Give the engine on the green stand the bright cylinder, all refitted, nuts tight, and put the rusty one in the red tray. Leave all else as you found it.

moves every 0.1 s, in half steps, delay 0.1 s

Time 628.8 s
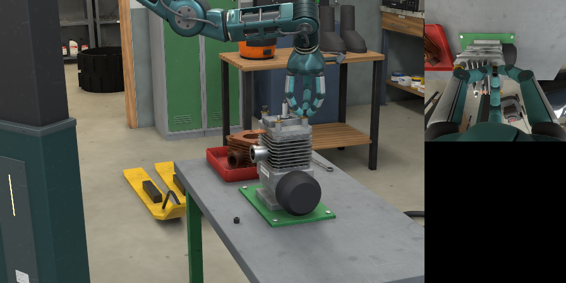C517 R553598633499600500469499405011t500485653i511507653m489507654e483540629

R498500501499608498500t500509495i489493493m512493493
R500500500499610498500t500503499i497498498m503498498
R500498500499594498500t500499501i501501501m499501501
R500498500499518498500t500498501i502501501m498501501
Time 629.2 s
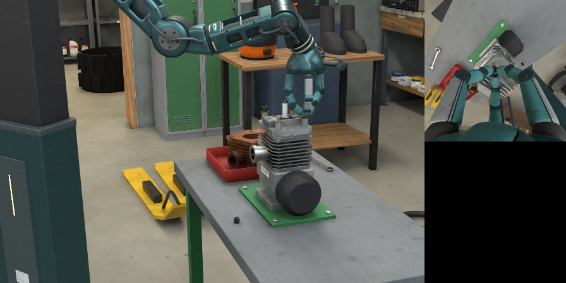C517 R553598633499600500409499458009t500487652i511506652m489506653e473551634

R500500500500436500500t500497500i502501500m498501500
R500502500501398502500i502501500m498501500
R502500499502390499500t500505499i496498499m504497499
R502498499502392499500m506497499
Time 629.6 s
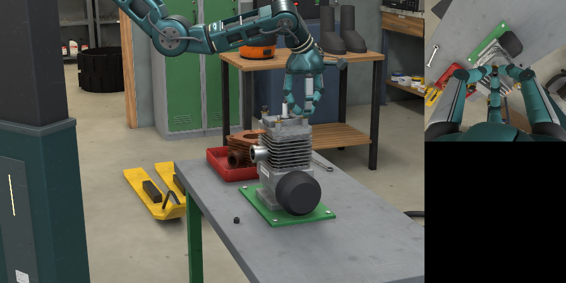C517 R552598633499600499423499436015t500483653i513508653m487508653e475549633

R500498500502400499500t500501499i495497499m503498499
R500498500502436499500t500505497i494497496m506496496
R501498502500484500500t500509495i489494493m511494493
R500500500498542501500t500513494i485491490m515491490
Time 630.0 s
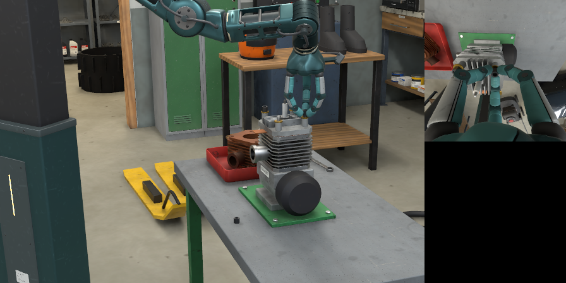C517 R553598633500600500481500402010t500486652i511506653m489506653e484537629

R500498500500588500500
R500498500499606498500
R500498500499608498500t500508496i489494494m511494494
R500498500500608500500t500503499i496498498m504498498
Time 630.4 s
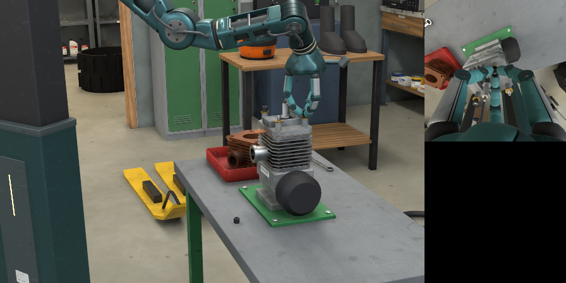C517 R553598633499600500434499425008t500487652i510506652m490506652e477547631

R500498500500594500500t500499500i501500500m499500500
R500498500499518498500t500499500
R500500500500436500500t500498499i501501499m499501499
R500500500501398502500t500498499i502501499m498501499
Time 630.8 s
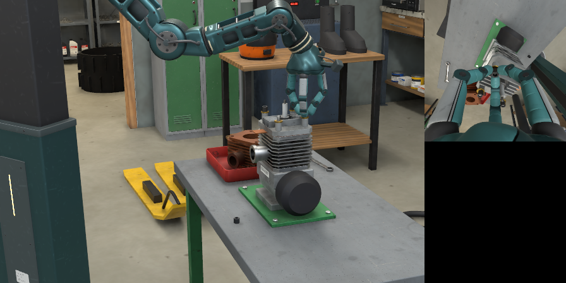C517 R553598633500600500405500469012t500485653i512507653m488507653e472552636

R500500500502390499500t500502499i498499499m503498499
R502500499502390499500t500507498i492495497m509495497
R500500500500400500500t500512496i486492493m514492493
R501498502500438500500t500512495i485492492m515491491
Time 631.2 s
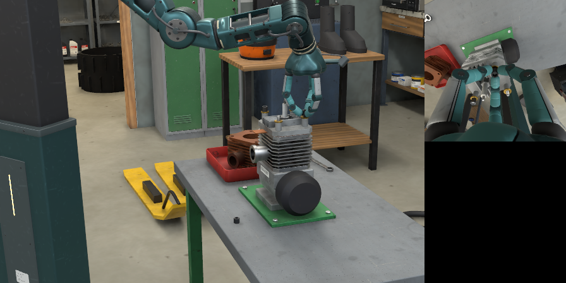C517 R553598633500600500456500410011t500485652i512507652m489507652e480543630

R501498502500478500500
R500498500500496500500
hold
hold
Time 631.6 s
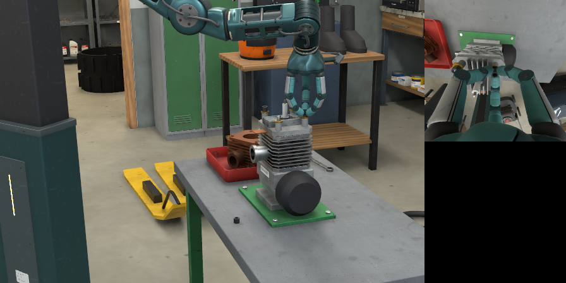C517 R553598633500600500482500402008t500487652i510506651m490506652e485537629

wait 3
R501498502
hold
hold
R501498502500546500500
R500498500500592500500
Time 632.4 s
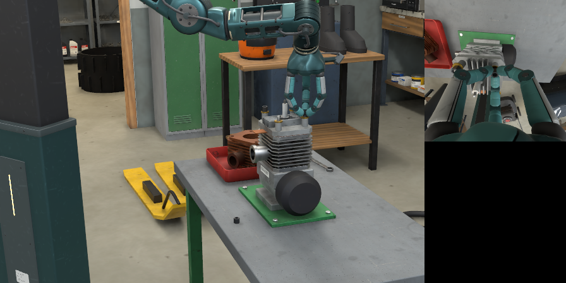C517 R553598633499600499478499402008t500487652i510506651m489506652e485537629

R498498501499608498500
R499498503499608498500t500508496i490494495m511494494
R501498502500608500500t500503499i496498498m504498498
R501498502502594499500t500499500i500500499m499500500
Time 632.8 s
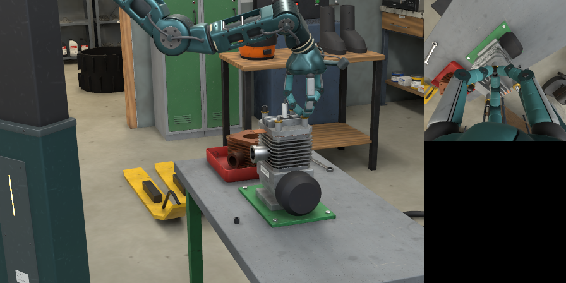C517 R553598633499600500414499448009t500487652i511506652m489506652e474550633

R501498502501518497500t500499500i501500500m499501500
R500500500499436498500t500498499i501501499m499501499
R499502498498398501500t500497499i501500499m498501499
R502502499501390502500t500502500i501500500m502499500
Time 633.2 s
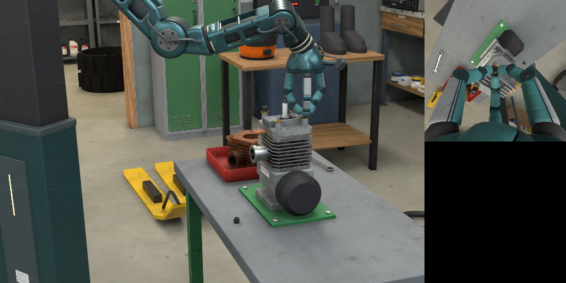C517 R553598633500600499417500444013t500485652i513507652m488507652e473551634

R502500499501392502500t500503501i501501501m503498501
R500498500502400499500i501501501m499501501
R500498500502438499500t500501499i498499499m503498498
R500500500500484500500t500505497i491495496m509495494
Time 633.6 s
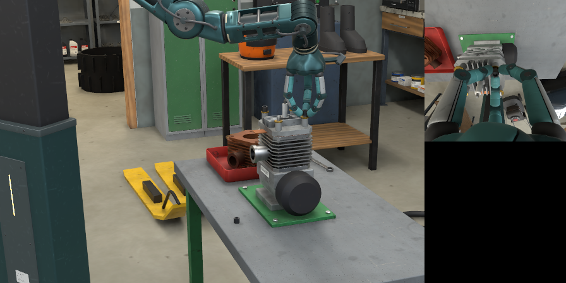C517 R553598633500600500478500402014t500486653i514508652m487508653e483539629

R500500500498542501500t500509494i486492492m514492491
R500500500500588500500t500507496i490494494m512493493
R498498501500606500500t500505497i493496496m510494495
R498498501499608498500t500504498i494497497m508495496
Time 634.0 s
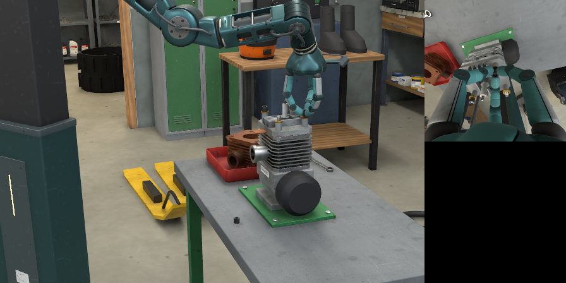C517 R553598633499600500442500419009t500487651i510506651m489506651e480544630

R498498501499608498500t500502499i498499499m503498499
R500498500500594500500t500500499i501500500m499500500
R500500500500518500500t500499500m499501500
R498500501500436500500t500499500i501501500m499501500
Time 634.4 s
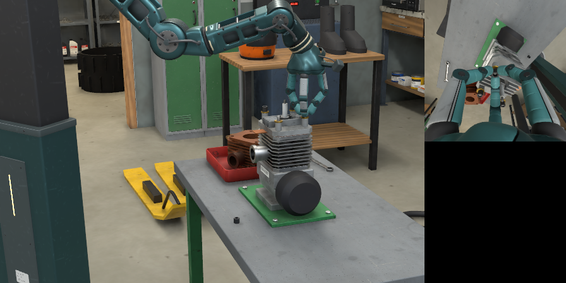C517 R553598633500600500404500474012t500486651i512507651m488507652e472552636

R500500500500398500500t500499500m499501499
R502500499500390500500t500497501i502501501m502499500
R500500500502392499500m503498500
R500498500502400499500t500500501i499499499m501499499
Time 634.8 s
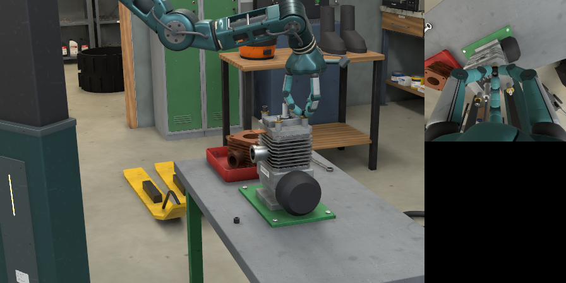C517 R553598633500600499447499415015t500484652i513508652m487507652e477546631

R500498500502438499500t500505498i493496496m506496496
R501498502501484502500t500510495i488493493m511494492
R500500500498540501500t500509495i488493493m512493492
R500500500500586500500t500504498i493496497m507496496
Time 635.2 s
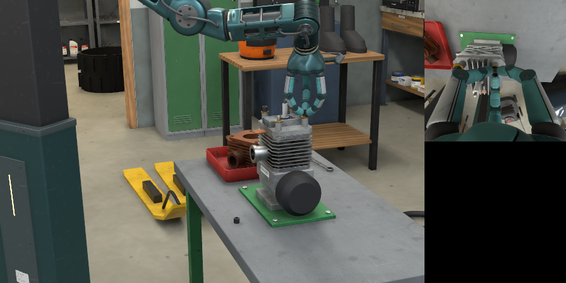C517 R553598633499600500476500403009t500487650i511506650m489506651e485537629

R500498500500606500500i493496497m508496496
R500498500499610498500i494497497m507496497
R501500502499610498500t500502500i498499499m502499499
R501500502500592500500t500500499i500500499m500500499
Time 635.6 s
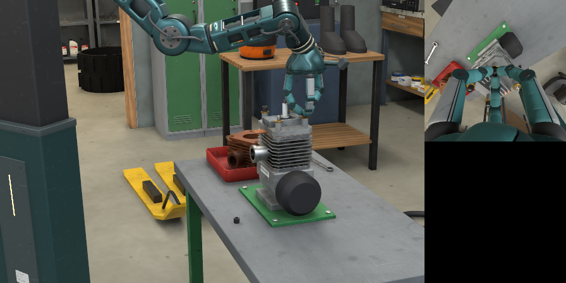C517 R553598633500600500414500449009t500486651i511506650m489506651e474550633

R501500502500516500500t500500499i500500499m500500499
R500500500500436500500
R500500500500398500500
R500500500500390500500t500497502i502501501m498501501
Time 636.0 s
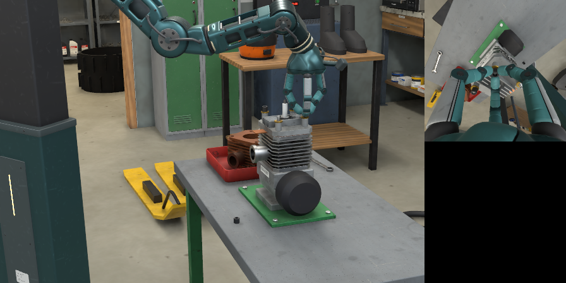C517 R553598633500600499417499444012t500486650i512507650m488507651e473551634

R500500500503392501500t500501500i497498499m504498498
R500500500503400501500t500506497i491495496m510494495
R501498502502438499500t500509495i488493493m512493493
R501498502500484500500t500508496i489494494m511494494
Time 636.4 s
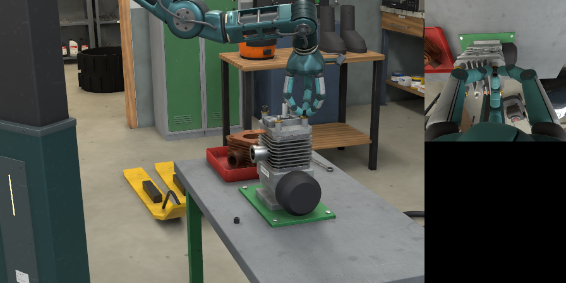C517 R553598633500600500478500403010t500485650i511507650m489506650e483539629

R501498502500542500500
R501498502499586498500
R499498503499606498500
R501498502500610500500t500505498i492495496m508495496
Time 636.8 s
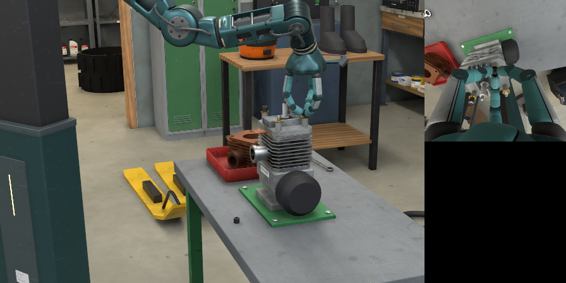C517 R553598633500600500443499418010t500486650i511506650m489506650e480544630

R501498502500610500500t500502500i497498499m503499499
R501498502499594498500t500500499i500500499m499500500
R501500502499518498500t500500499i499500499
R500500500499436498500
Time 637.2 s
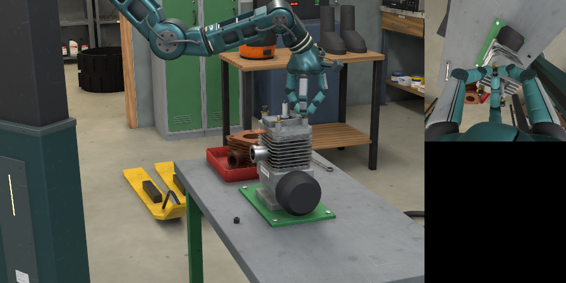C517 R553598633500600501403500474012t500485650i513507651m488507651e472552636

R501500497500398500500
R503500498500390500500t500495503i503502502m499501502
R502500499500390500500m500500502
R500500500500400500500t500500501i498499499m502499499
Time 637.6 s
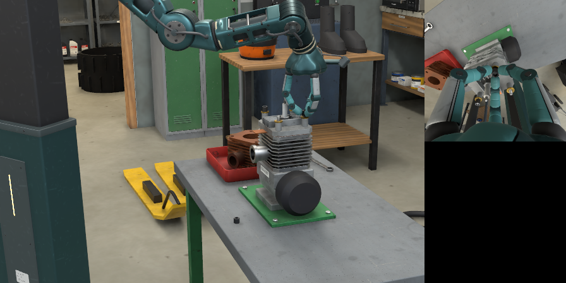C517 R553598633500600500447500415016t500483652i514508652m487508652e477546631

R500498500502438499500t500507497i490494495m508495495
R500498500502486499500t500511495i486492492m513493492
R500500500500542500500
R500500500498586501500t500505498i490494495m510494495
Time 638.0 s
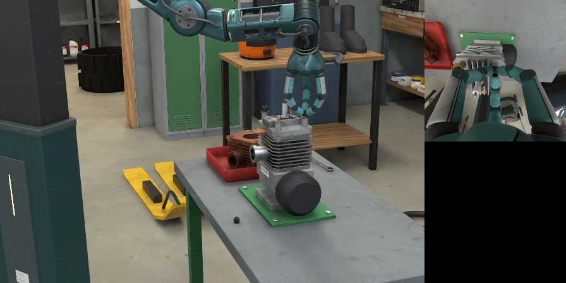C517 R553598633500600500476500403009t500486650i511506650m489506651e484538629

R500498500500604500500t500506497m511494494
R499498503499608498500t500505498i492495496m509495495
R501500502499610498500t500502499i497498498m503498498
R501500502500594500500t500499500i500500499m499500500
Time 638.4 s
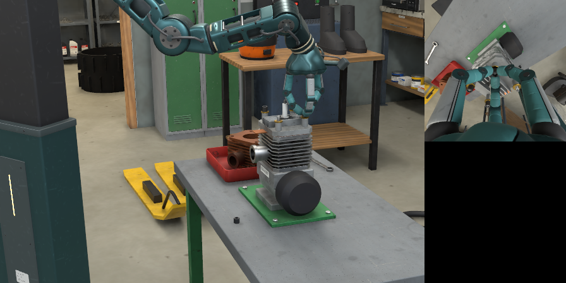C517 R553598633500600500414499449009t500486650i511506651m489506651e474550633

R501498502500516500500
R500500500500436500500
R500500500500398500500
R500500500500392500500t500499502i503502502m500500501
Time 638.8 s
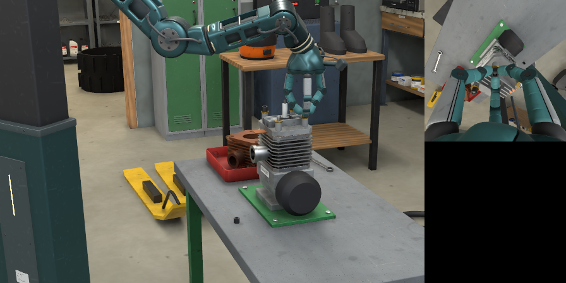C517 R553598633500600500417499444012t500485651i512507650m488507651e473551634

R502500499500392500500t500498501i501501501
R500500500502400499500t500503499i495497498m506496497
R500498500502436499500t500508496i488493494m512493493
R501498502500476500500t500509496i488493493m513492492
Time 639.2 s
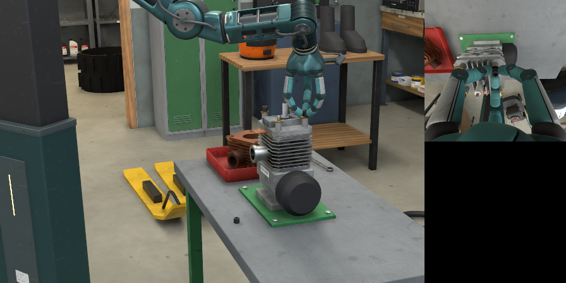C517 R553598633500600500478500402011t500485651i512507651m489507651e483540629

R501498502500496500500t500506497i491495495m509495494
Rt500504498i493496496m508495495
Rt500505497i492495495m509495494
Rt500503498i494497496m507496496
R501498502500508500500
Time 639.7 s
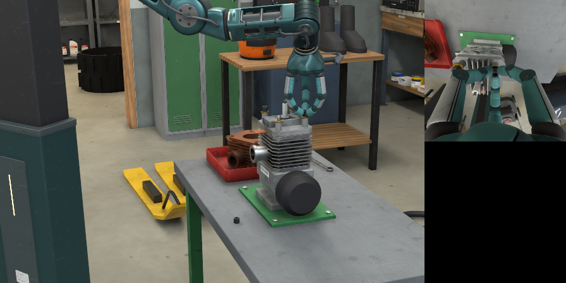C517 R553598633500600500483500402010t500487651i511507651m489506651e485537629

R500498500500546500500t500504498i493496496m508495496
R500498500500588500500t500505498i491495496m510495495
R500498500500606500500t500507497i490495495m511494494
R501498502500608500500t500505498i492496496m509495495
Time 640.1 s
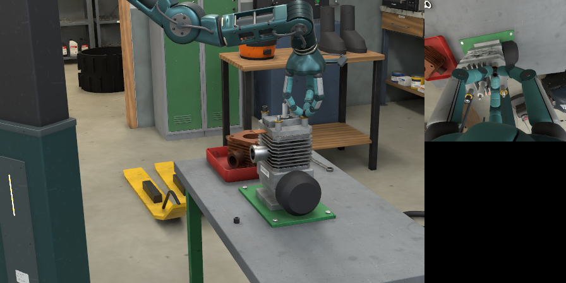C517 R553598633500600500451500413010t500486650i511506650m489506651e479544630

R501498502499608498500t500502499i497499498m503498498
R501498502499594498500t500499500i501500500m499500500
R500500500500518500500
R500500500500436500500
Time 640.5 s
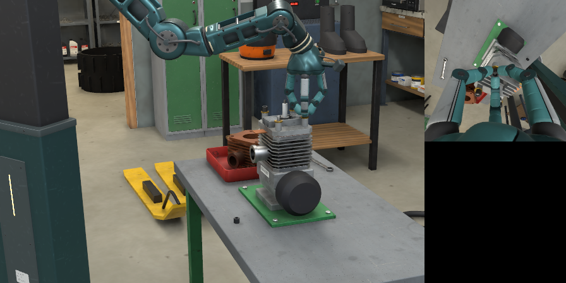C517 R553598633500600500404500473012t500486651i512507651m488507651e471553636

R500500500500398500500
R500500500500392500500t500499502i500500501m500500501
R502500499501392502500t500501502i502501501m498501501
R500500500501398502500t500499500i499499499m502499499
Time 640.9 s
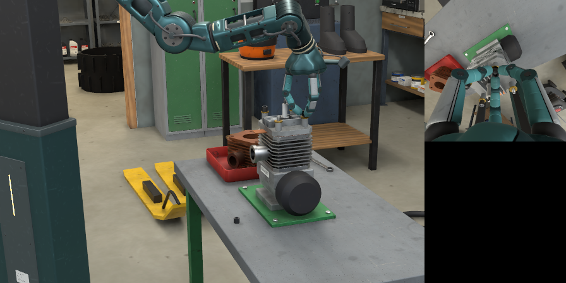C517 R553598633500600499438500422013t500485651i513507651m487507652e477547631

R500498500502438499500t500504497i493496496m508495495
R500500500502484499500t500510495i486492493m515491492
R500500500500542500500t500508497i489494495m512493494
R500500500498588501500t500505498i492496497m509495496
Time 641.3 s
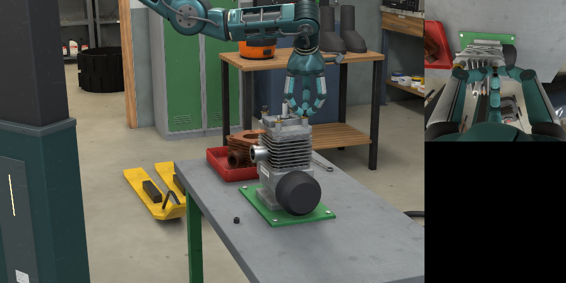C517 R553598633500600500481500402009t500487651i511506650m489506651e485537629

R498500501500606500500t500506498i492495496m510494495
R498500501499608498500t500505498i493496497m508495496
R500500500499610498500t500502499i497499498m503498498
R501500502500594500500t500499500i500500499m499500500
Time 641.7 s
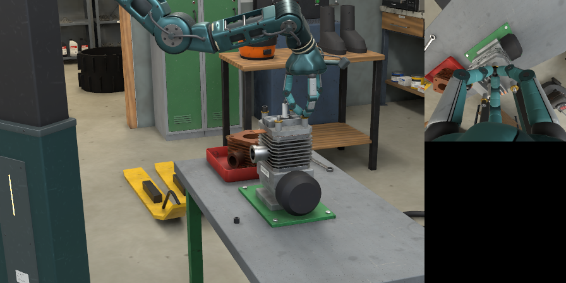C517 R553598633500600500420500440009t500487651i511506651m489506652e474550633

R501500502500518500500i501501500m499501500
R500502500500436500500t500498500
R499502498500398500500
R500500500500392500500t500501501i502501501m501499501
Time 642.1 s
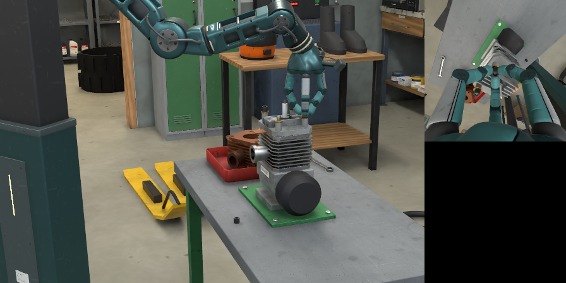C517 R553598633500600499412499453013t500485652i512507651m488507652e473551634

R502498499502392499500t500503501m503498501
R501498502503398501500t500501500i499499500m502499499
R500498500500436500500t500504496i492495496m508495494
R500498500500486500500t500508494i487492492m513493491
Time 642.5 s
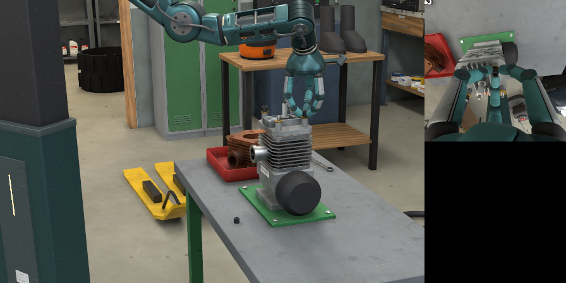C517 R553598633500600500473500404013t500485653i514508652m488507653e483539629

R502500499500542500500t500507496i490494494m511494493
R500498500500586500500t500504499i493496497m507496496
R500498500499606498500t500504498i493496496m508495495
R500498500499610498500t500504498i494496497m507496496
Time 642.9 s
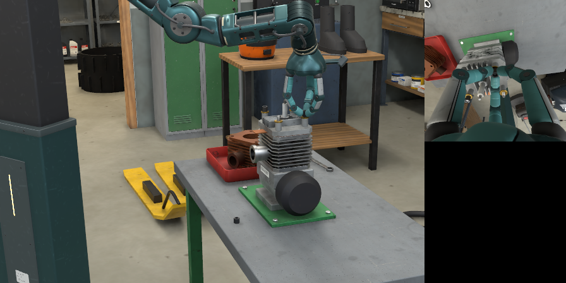C517 R553598633499600500451499413009t500487651i511506651m489506651e480544630

R500498500500610500500t500502499i498499499m502499499
R501498502500594500500t500500499i500500499m499500500
R500500500499516498500t500499500i501501500
R498500501500436500500
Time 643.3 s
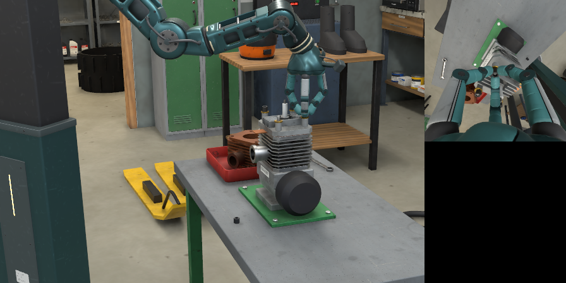C517 R553598633499600500404499473011t500486651i512507651m488507652e472552636

R500500500501398502500
R502500499502390499500t500496502i500500501m501500501
R502500499502392499500t500498501i501501500m499500500
R500500500500400500500t500503499i495497498m506497497
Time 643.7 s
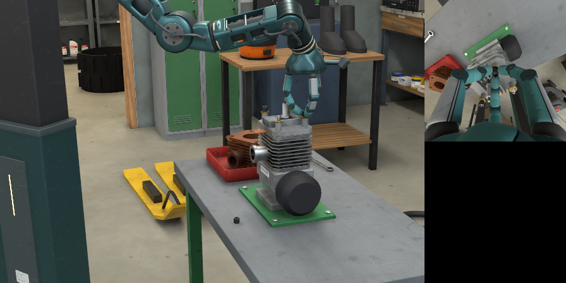C517 R553598633500600499438500421014t500484651i513507651m487507652e477546631

R498498501501436502500t500509496i490494494m512493493
R499498503503484501500t500510495i488493493m514492492
R501498502500542500500t500506497i491495495m510494494
R500498500500588500500t500504498i493496496m509495495
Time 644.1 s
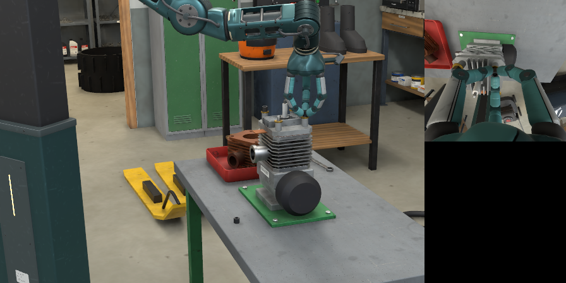C517 R553598633500600500480500402009t500487650i511506650m489506651e485537629

R498498501499606498500t500505497i492495495m510494494
R499498503499608498500t500505498i493496496m508495495
R501500502500610500500t500502499i497499499m503498499
R501498502500594500500t500499500i501500500m499500500
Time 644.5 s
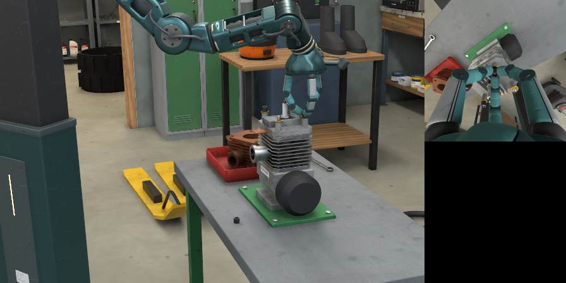C517 R553598633500600500420500440009t500486650i511506650m489506651e474550633

R501498502499518498500m499501500
R500500500500436500500
R499502498500398500500
R502500499500390500500t500496502i503502501m500500501
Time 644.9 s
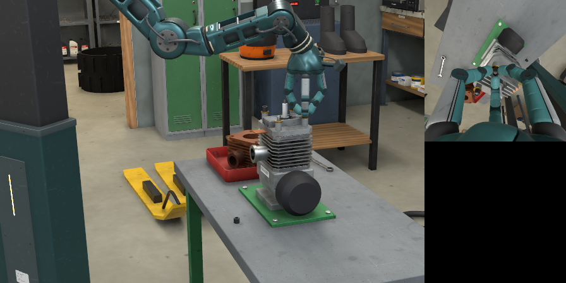C517 R553598633500600500412500453012t500485651i513507651m488507651e473551634

R502500499500390500500m502499501
R500500500502400499500t500501500i497498499m504498498
R500498500502438499500t500508497i490494496m509495495
R501498502500486500500t500511495i486492493m513493492
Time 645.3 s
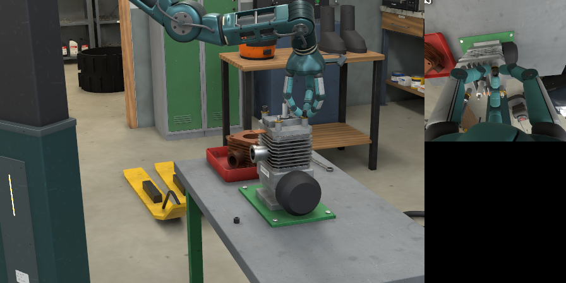C517 R553598633500600500473500404015t500482652i514508651m488507652e483539629

R503500501500542500500
R500498500500586500500i490494495m511494494
R500498500500606500500t500505498i492496496m510494494
R501500502500610500500t500504499i494496497m508496496
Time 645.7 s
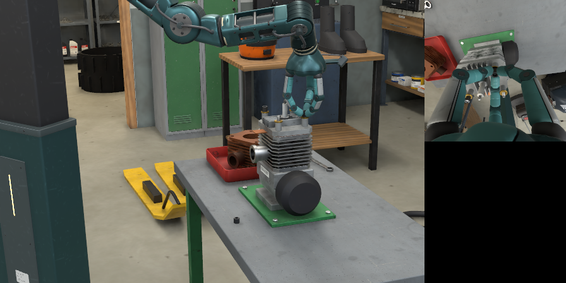C517 R553598633500600500451500413009t500487650i511506651m489506651e479544630

R501498502499610498500t500501500i498499499m503499499
R501498502499594498500t500500499i500500499m499500500
R500500500500516500500t500499499i501500499
R500500500500436500500m499500499
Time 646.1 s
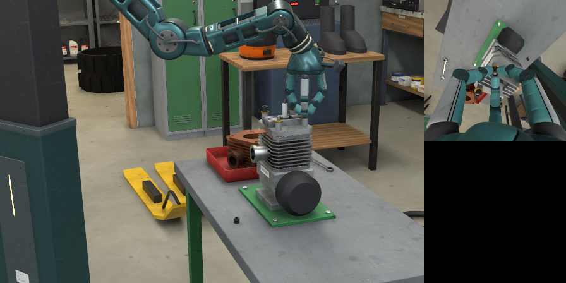C517 R553598633500600500404500473011t500486651i512507651m488507652e471553636

R500500500500398500500
R500500500500392500500t500499502i503502502m498501501
R502500499500390500500t500497502
R500500500500398500500t500502499i496498498m505497497
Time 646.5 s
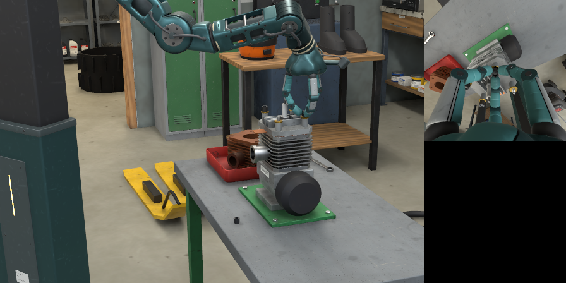C517 R553598633500600499438499422014t500484651i513508651m487508652e477547631

R500498500503438501500t500508496i488493494m513493494
R500500500503478501500t500511495i486492492m515492492
Rt500506497i491495495m510494494
R501498502t500503499i493496497m508495496
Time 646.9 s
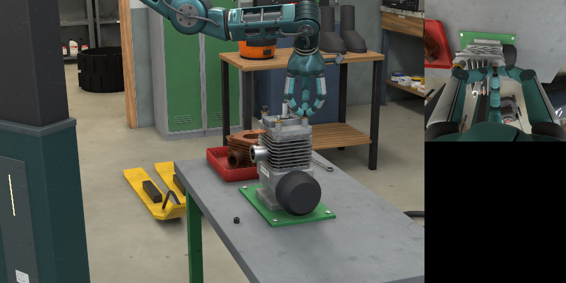C517 R553598633500600500482500402009t500487650i511506650m490506651e485537628

hold
hold
R500500500497546499500t500505497i492495495m510494494
R500500500497592499500t500506497i490494494m511493493
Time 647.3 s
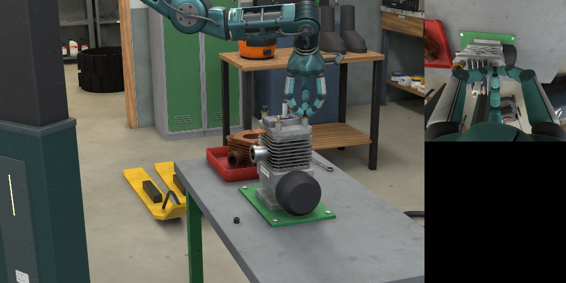C517 R553598633500600500478500402009t500486651i511506651m489506651e485536628

R500500500500608500500t500508496i490494494m513493492
R500500500502610499500t500506498i492495496m510494495
R501500502499610498500t500502499i497498498m503498498
R501500502499594498500t500499500i501500500m499500500
